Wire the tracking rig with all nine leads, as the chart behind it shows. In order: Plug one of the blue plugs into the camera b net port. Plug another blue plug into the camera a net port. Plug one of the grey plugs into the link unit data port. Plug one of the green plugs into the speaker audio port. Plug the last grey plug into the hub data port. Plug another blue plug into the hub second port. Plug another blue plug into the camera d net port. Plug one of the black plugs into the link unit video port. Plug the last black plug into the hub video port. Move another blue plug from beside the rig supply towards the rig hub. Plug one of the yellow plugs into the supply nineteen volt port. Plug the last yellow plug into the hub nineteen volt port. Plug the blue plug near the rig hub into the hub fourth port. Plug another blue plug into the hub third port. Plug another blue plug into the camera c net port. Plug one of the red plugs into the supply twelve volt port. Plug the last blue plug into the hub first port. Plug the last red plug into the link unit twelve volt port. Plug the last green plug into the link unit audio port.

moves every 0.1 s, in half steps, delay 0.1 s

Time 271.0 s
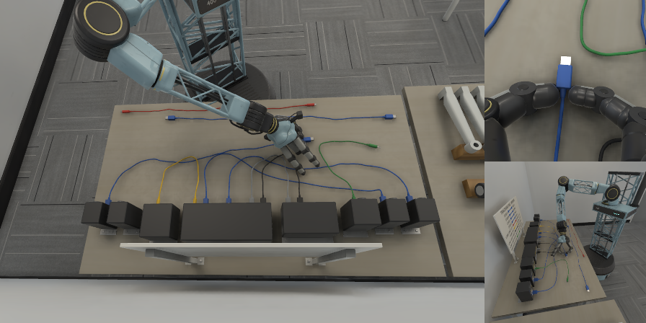C567 R539740367568573502515489402009t500481658i530617663m500514660r470624658e405616385

Ri500492505m500475484r500492506
Rt500516490i500492505
Ri500492505
R500502503504500501500t500517490i500492505r500492506
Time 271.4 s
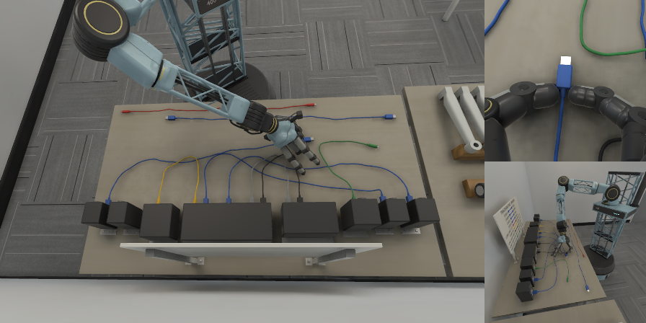C567 R539740367568573502515489402009t500481658i530607670m500513661r470622659e405616385

hold
hold
R502500504
R502496504
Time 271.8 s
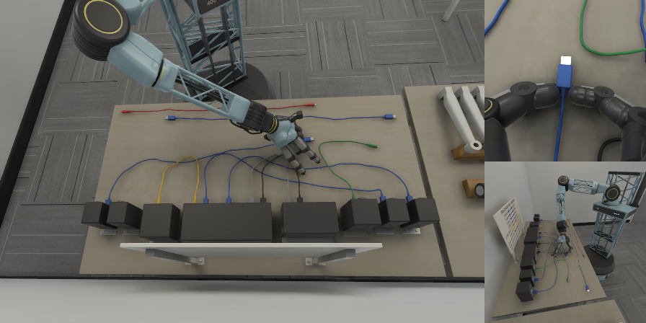C567 R539740367568574502515489402009t500482659i530599675m500514661r470621659e406615384

R503490503
R501484501m500474483r500492506
R497474500503502500500i500500499r500492505
R493464496503504500500t500514492i500499500m500478487r500492505e482480511
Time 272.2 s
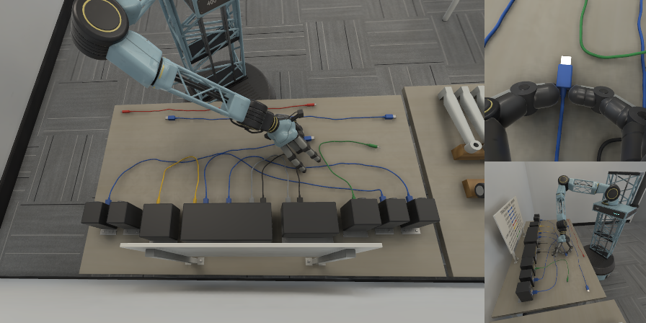C567 R539738368567574503515490402009t500482659i530599675m500514661r470615664e405614385

R484458491501510499500t500511494i500497501m500484491r500492505e481458515
R474456487501518499500t500509495i500495502m500486492r500492505e504424514
R471456485501520501500i500496502r500493504e526396513
R471460485501522501500t500511494i500498501m500483490r500493504e546386511
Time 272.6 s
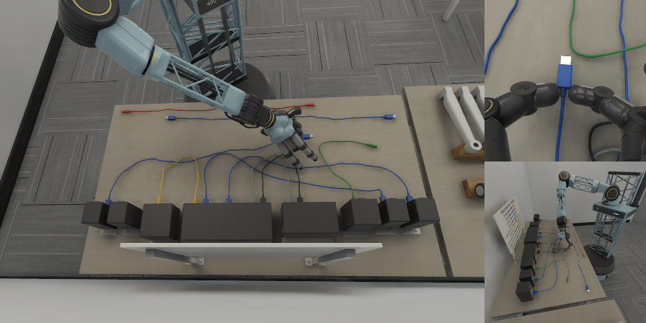C567 R535728365568573496504491400009t500481659i530595676m500513661r470605671e406597388

R468468482501524499500t500513492m500481488r500494503e556392512
R463474481501524499500t500515491m500479486r500494503e550406515
R463474478501526501500t500516490m500476484r500495503e541424517
R454480473501532501500t500517489i500500499m500474482
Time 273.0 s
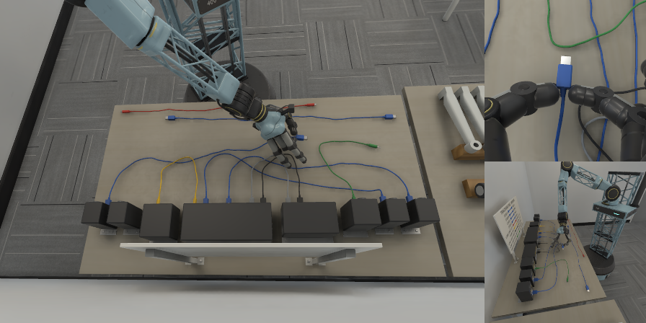C567 R528722361567573487489492401009t500482659i530594677m500513661r470598674e414580391

R434490463503542500500
R422498458501550499500
R419500455500554500500i500501500
R424498456500554500500
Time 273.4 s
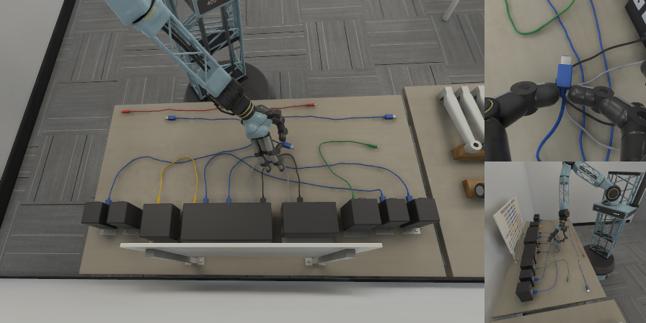C567 R515719353560573468459494409009t500482659i530594676m500513661r470595676e422567394

R425498458501552501500
R422500458501554501500
R425500458500554500500
R425500458500554500500
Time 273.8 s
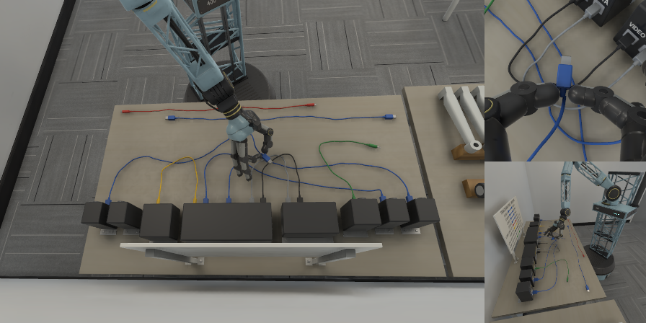C567 R497718343544573448427496432009t500482659i530595676m500513661r470595676e430560396

R422500455500554500500
R421500454500552500500
R418502454500552500500e535496497
R415506451500550500500e534502492
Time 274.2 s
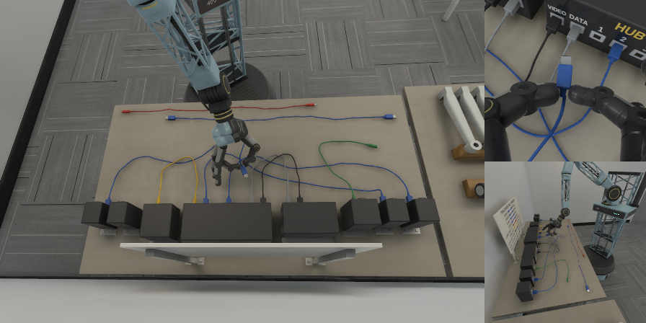C567 R480718333522573435406498466009t500482659i530594676m500513661r470595676e436558397

R415512448500548500500e528512487
R431530452500538500500e520530478
R462556461500520500500
R488562471499508501500
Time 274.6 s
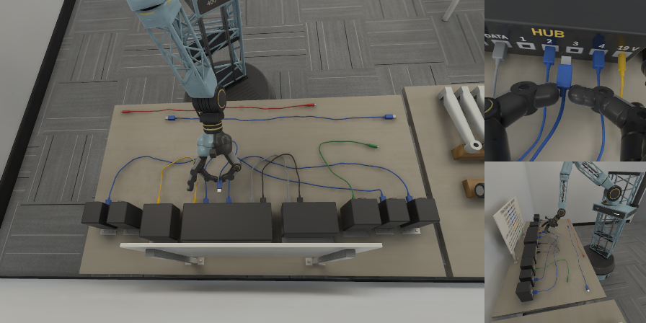C567 R461721322500573432400499499009t500482659i530594676m500513661r470595676e439560394

R499548483
R504528490
R504510490t500516490m500476485r500499500
R502502491t500513492i500497501m500481488r500497501
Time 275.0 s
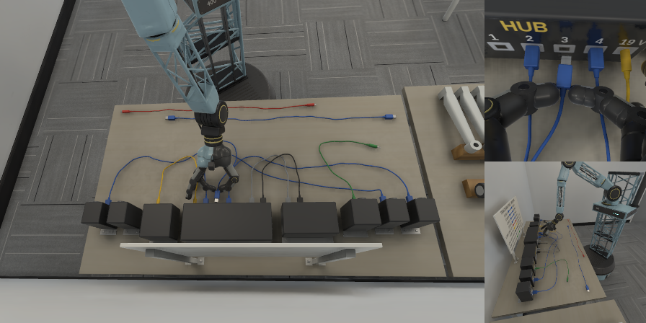C567 R459731317497573431400499503009t500482659i530594676m500513661r470595676e440570388

Rt500510494m500486492r500496501
Ri500498501r500499501
Ri500501500r500501500
hold
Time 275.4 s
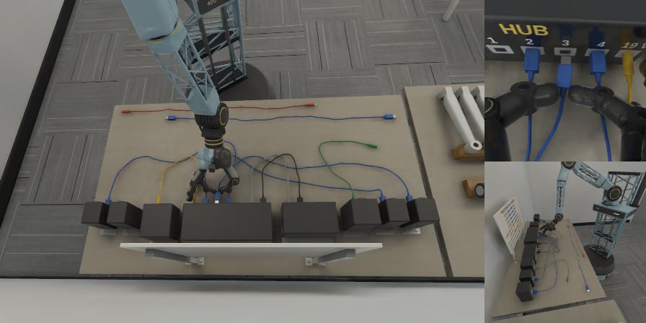C567 R459731316497573431400499503009t500482659i530593677m500513661r470593677e440570388

R500500500501498499500
R497500497502492494500
R494500495502486489500
R495500493502490491500i500501499m500485491r500501499
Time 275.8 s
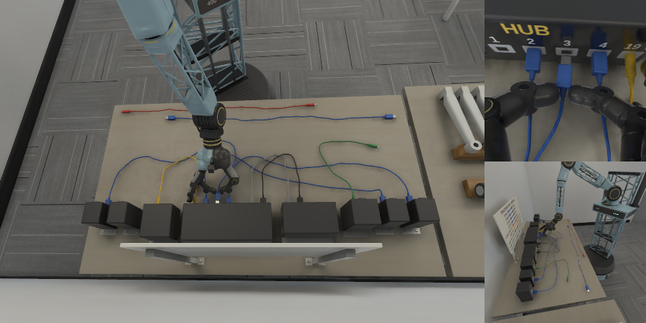C567 R459732316501573432400501499009t500481659i530594677m500513661r470593677e437570388

R498500493t500512493m500483490
R504500493i500500499
R500500494500500497500t500510494m500486492
R498500493
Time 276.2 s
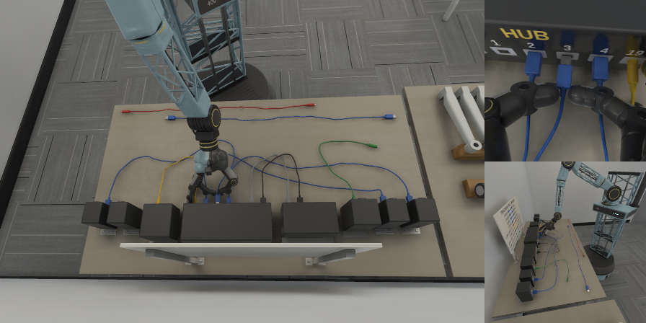C567 R459732314505574433400504496009t500482659i530594676m500513661r470594676e432571389

R501500490500498500500i500501500
R501500487m500485491
R499500486t500512493m500483490
R499500483500500500500t500513492m500480488
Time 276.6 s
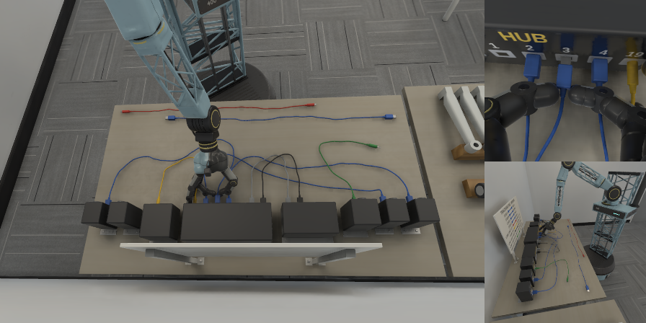C567 R459732314505574433400504497009t500481659i530594676m500513661r470594676e431571389

R499500483500500500500t500515491m500478486
R498500487t500516490m500476484
R497500492t500518489m500474482
hold
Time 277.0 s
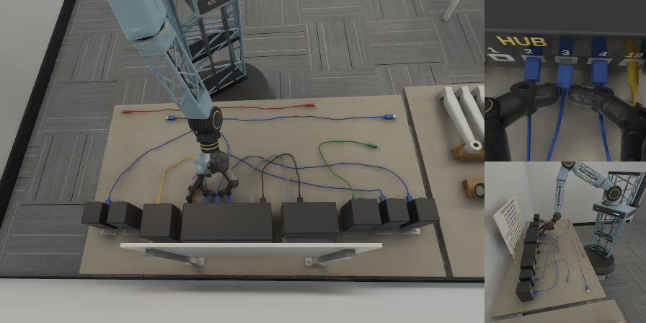C567 R459732313503574433400505500009t500482659i530594676m500513661r470594676e433571389

hold
R496500496500500500500
R496498499503502500500
R497498497503496500500
R495498493501490501500
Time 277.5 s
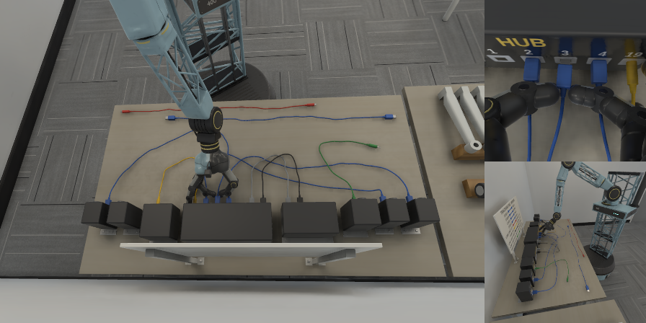C567 R459731313503575434400505501009t500482659i530595676m500513661r470594676e434571389

R497500489500494500500
R498500487500500500500
R498500490500500500500
R497500495
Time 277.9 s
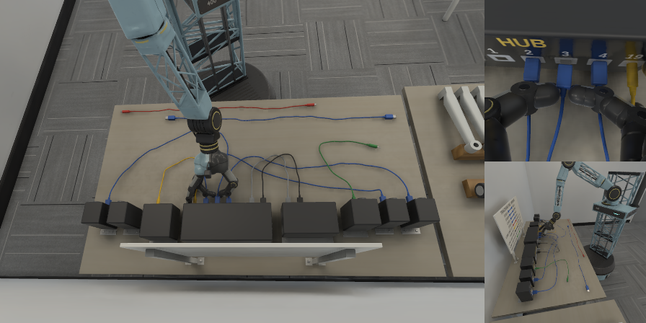C567 R459731313504575434400504500009t500482659i530595676m500514661r470594676e434571389

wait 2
Rt500516490i500502499m500476484r500503499
Rt500508494i500506497m500488491r500515493
Rt500499498i500518491m500502497r500520488
Rt500495500i500527483m500507499r500521487
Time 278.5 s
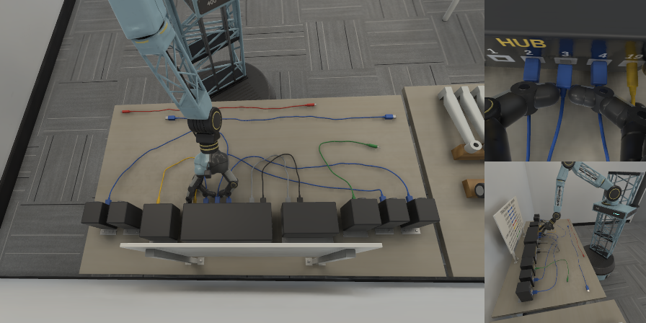C567 R459731313504575434400505500009t500482659i530596676m500513661r470599674e434571389

Rt500495499i500525483m500508499r500516489
Rt500495500m500507501r500512491
Rm500503500
R500500500t500499500m500501501
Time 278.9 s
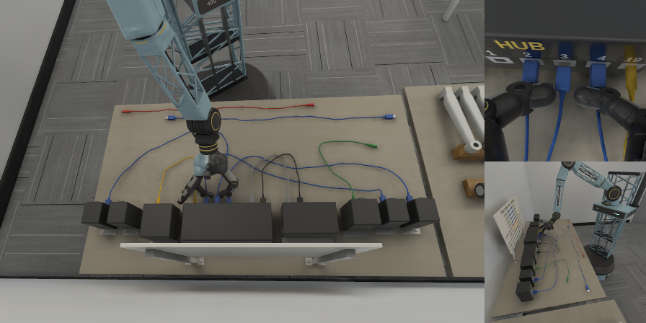C567 R459731312504575434400504499019t500477658i530621660m500520659r470622660e433571389

R502498510t500501500i500502498
R507494528t500501500m500501501
R521486551
R545478572m500499500
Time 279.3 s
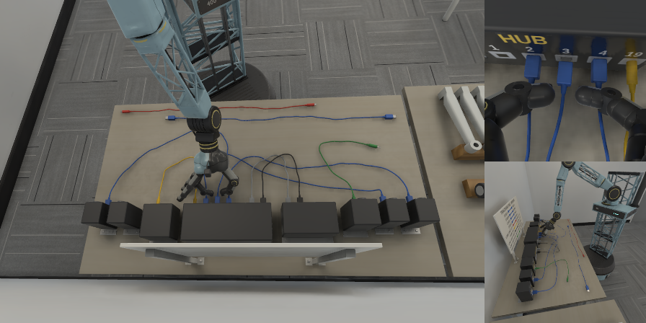C567 R460731315504575434400505499021t500477658i530623658m500521660r470625657e433570390

R553468579
R546456568
R530456551
R515466532
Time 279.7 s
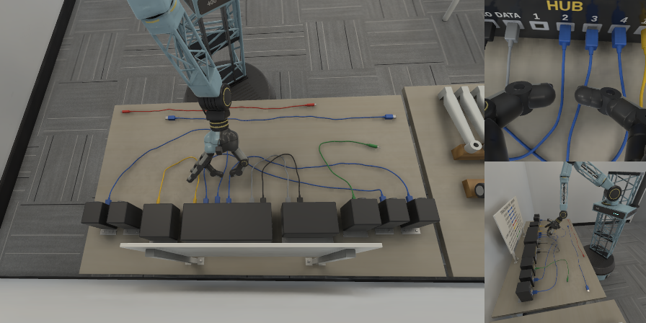C567 R469724330504575434400505499020t500477658i530623659m500520660r470625657e439561394

R505480515
R502492504
hold
hold
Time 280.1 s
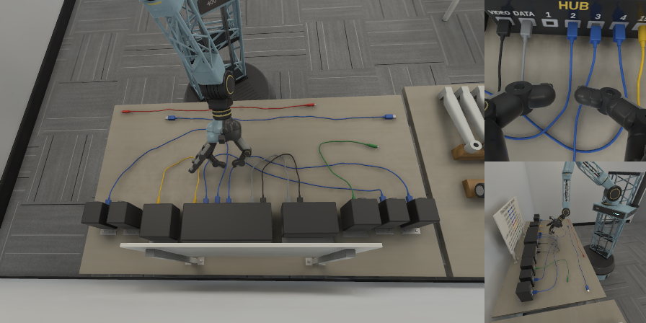C567 R471719335504575434400505499020t500477658i530623659m500520660r470625657e441556397

hold
Rt500498503m500503503
Rt500484514m500518513
Rt500459522m500543520
Rt500445517m500557515
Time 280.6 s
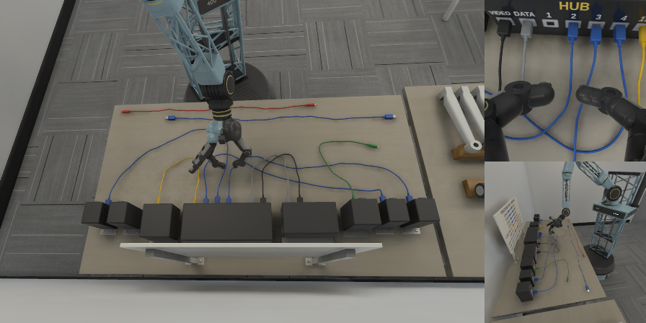C567 R471719335504575434400505499028t500474662i530623659m500525665r470625657e441556397

Rt500446505m500550504
Rt500467498m500529498
Rt500481495m500514497
hold
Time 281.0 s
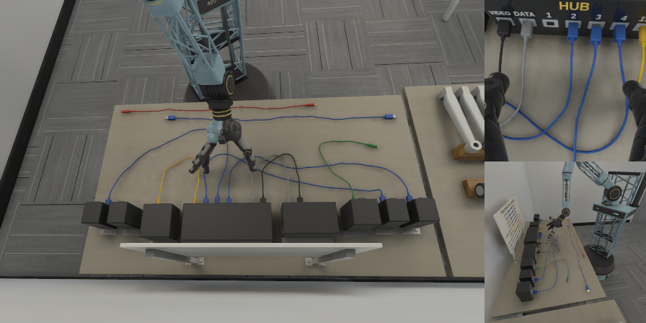C567 R471719335504575434400505499147t500415678i530623659m500585679r470625657e441556397

hold
R487498491500504503500t500501500i500502498m500496500
R473496479499508507500t500505500m500492500
R463496467499512513500t500509500m500490500
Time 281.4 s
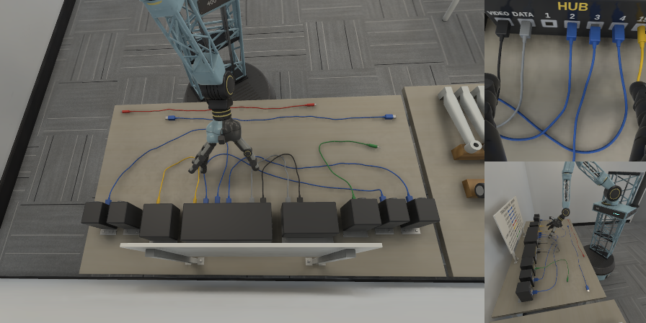C567 R470719334503575434400504500152t500409676i530623659m500589678r470625657e441556397

R457496461499516516500t500511500m500490500
R463496467499514513500t500510500m500490500
R475498477498510509500t500508500m500490500
R487498491t500507500m500489500
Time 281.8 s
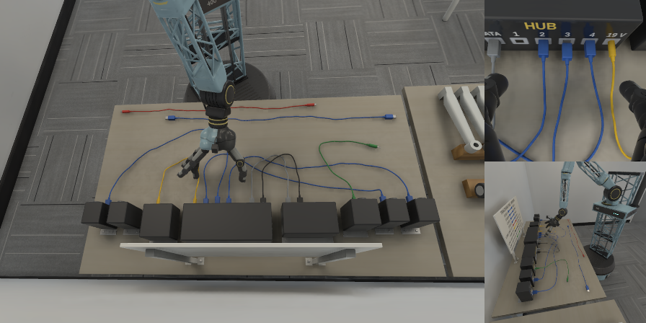C567 R461718326490575434401495509132t500420676i530622660m500576678r470625657e449555397

R497500497t500506499m500489499
Rt500506499m500489500
R500500500501500501500t500507499m500489500
Rt500508500m500489500
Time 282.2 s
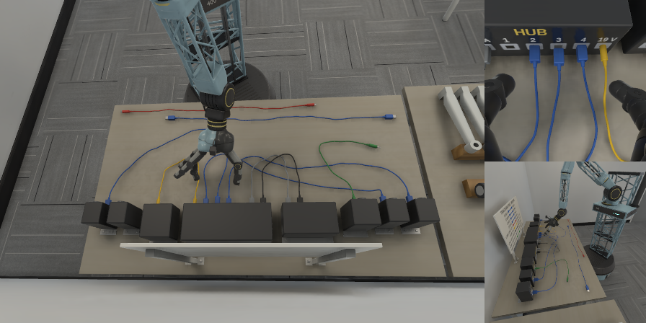C567 R460718325487574434401493511111t500428676i530622660m500563678r470625657e450555396

Rt500509500m500488500
Rt500509500m500488500
Rt500509500m500488500
Rt500509500m500489500
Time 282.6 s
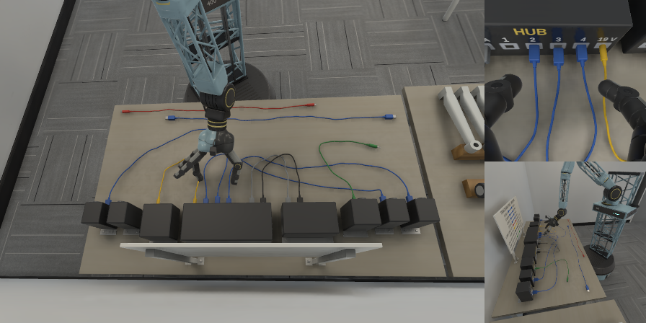C567 R460718325487574434401493511089t500437676i530622660m500549678r470625657e451555396

Rt500509500m500489500
Rt500509500m500488500
Rt500510500m500488500
Rt500511500m500488500
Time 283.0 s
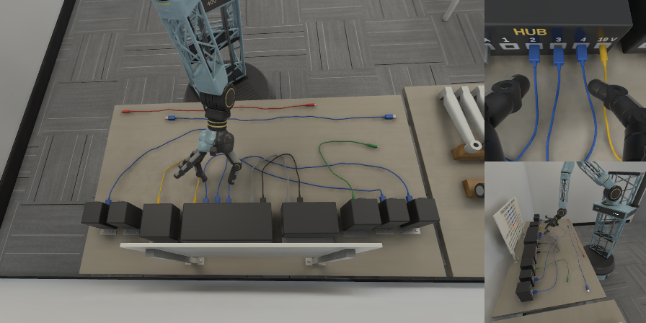C567 R460718325487574434401493511062t500448676i530622660m500534678r470625657e451555396

Rt500512500m500488500
Rt500512500m500495500
Rt500512500m500495500
Rt500512500m500496500
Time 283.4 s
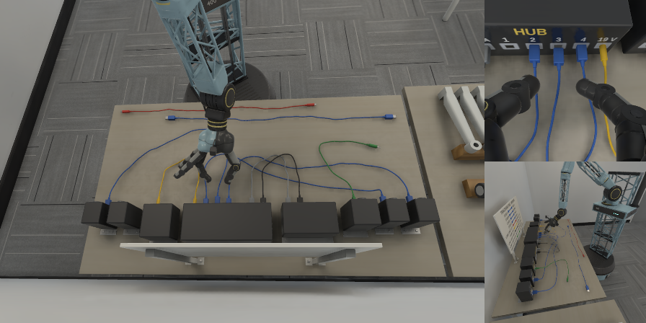C567 R460718325487574434401493511040t500459676i530622660m500522678r470625657e451555396

Rt500512500
Rt500513500
Rt500503499m500495499
Rt500508497i500500499m500486495r500497503
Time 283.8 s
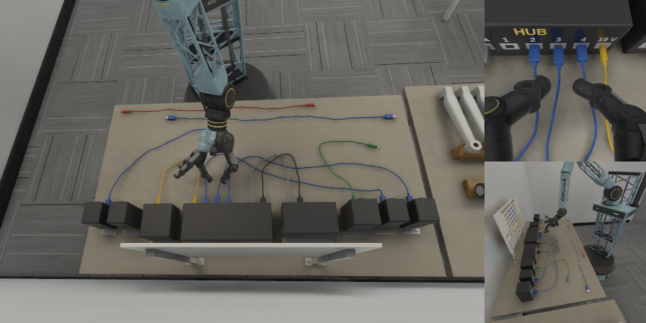C567 R460718325487574434401493511023t500473676i530622660m500519678r470625657e451555396

Rt500502500i500503497m500501500r500499500
R500506494t500502500i500503497m500501500
R501514484t500506499i500502498m500495498r500498502
R500522473t500501500i500505496m500504501r500502498
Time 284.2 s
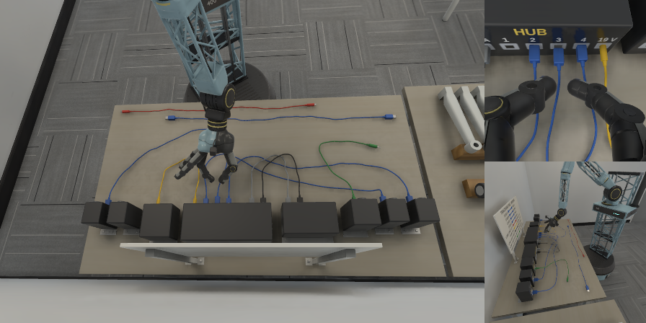C567 R460718325487574434401493511014t500477675i530620661m500515677r470623658e451556396

R500526467m500501500r500501499
R500522473499500499500t500499501i500505496m500507502r500501499
R499514483t500500501i500504496r500505496
R500506494i500502498m500503501r500505496
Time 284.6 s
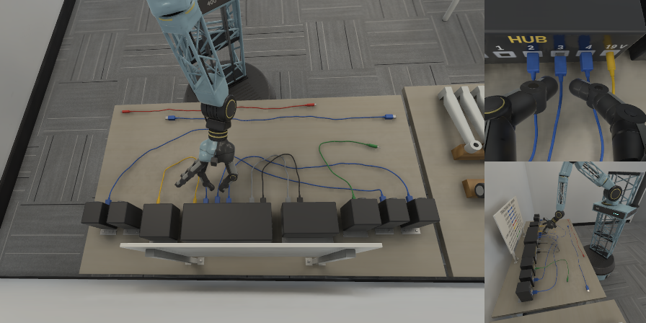C567 R460723318487574434401493511013t500479675i530623659m500515677r470621661e451561392

R501502499m500502501r500502498
hold
Rr500501499
R500502500
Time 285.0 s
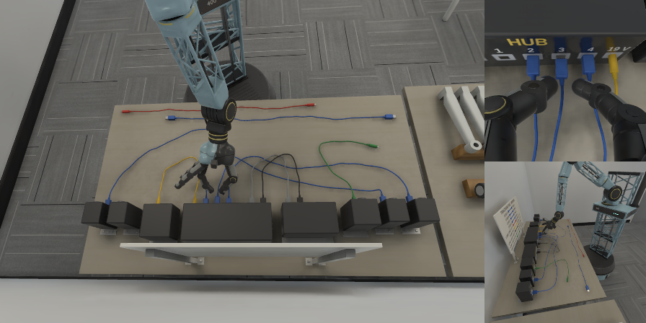C567 R460724317488574434401493511016t500479676i530624657m500518678r470623659e451562391

R498518496
R500534492501500501500
R500530492
R500516497
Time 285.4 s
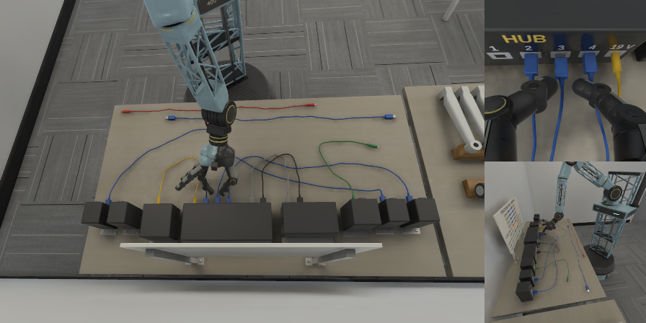C567 R460728316487574434401493511016t500479676i530624657m500518678r470624658e451566389

hold
R500502500
Rt500501500m500499500r500501499
Rt500505500m500495500
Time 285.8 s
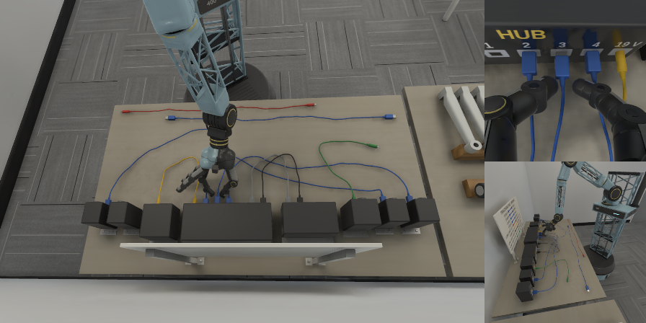C567 R460730316487574434401493511016t500479676i530624657m500518678r470624658e451568388

hold
Rt500505500m500495500
Rt500505500m500495500
Rt500500501m500495500
